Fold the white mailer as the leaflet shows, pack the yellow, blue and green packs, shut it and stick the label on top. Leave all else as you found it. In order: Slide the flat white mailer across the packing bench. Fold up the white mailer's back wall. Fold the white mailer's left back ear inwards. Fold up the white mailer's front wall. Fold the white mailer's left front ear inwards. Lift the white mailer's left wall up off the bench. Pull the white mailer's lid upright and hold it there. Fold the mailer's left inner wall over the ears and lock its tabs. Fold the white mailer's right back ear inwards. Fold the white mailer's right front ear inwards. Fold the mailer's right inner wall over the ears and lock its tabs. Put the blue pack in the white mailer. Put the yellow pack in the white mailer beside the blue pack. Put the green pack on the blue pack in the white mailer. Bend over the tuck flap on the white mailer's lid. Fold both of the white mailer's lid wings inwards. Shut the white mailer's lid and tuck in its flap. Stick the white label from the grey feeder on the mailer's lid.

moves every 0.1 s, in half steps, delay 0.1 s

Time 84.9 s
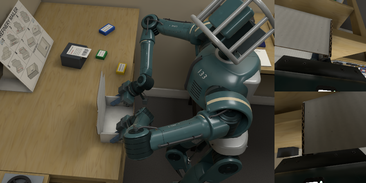C546 R478790514430571504498504400010e523722581 L480790461437578502496500400010e507706397

R488506523502502501500 L495500522503502499500
R485496528502500501500 L489494530
R485494535502500501500 L485492535502502501500
R482494540 L483494543
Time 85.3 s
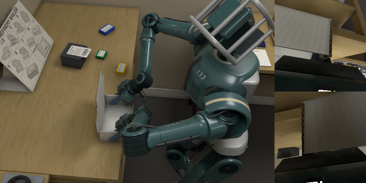C546 R477789518430571503498503400010e526720586 L478789465437578502496500400010e505706402

R482500547504502502500 L483496547
R479502548 L483498549
R479502548 L483498549
R479502548 L483500549501504498500
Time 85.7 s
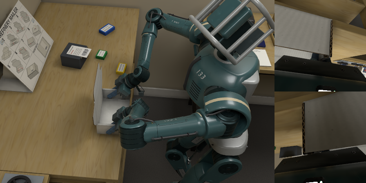C546 R473789528430571503498503400009e531718592 L474789474437577502496500400009e503707410

R481502548e516486518 L482500551
R479502548 L483500549
R480506546502504501500 L483502549
R485504544502504501519 L487502545503502499519
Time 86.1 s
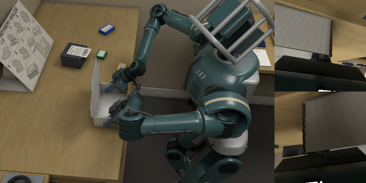C546 R469789538430571503498503400009e536715597 L470789484437577503495499400009e502709419

R512478527 L511474529
R541448507504502500540 L538442508501502498540
R560432498503502499540 L552426492501502498540
R562432508500502496540 L552428481500500496540e506444476
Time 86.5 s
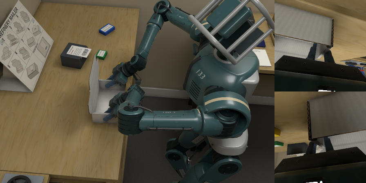C546 R473782542430571505497504400034e542711602 L474781489437578504494500400034e502703419

R553436539499502482500 L541432457499500487532
R547436567498502471500 L531434429499500478500
R544438578495502463500 L524436410499500473500
R544438583494504460500 L521438407498500471500
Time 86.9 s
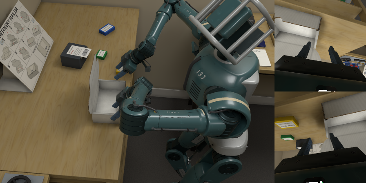C546 R483770550438579505496503400066e553705609 L482769480444583504494501400065e504694409

R542438584494504460500 L521440409497500468500
R540442579494502464500 L521444413498500471500
R526462551495500476500e533492506 L514464443499500482500
hold
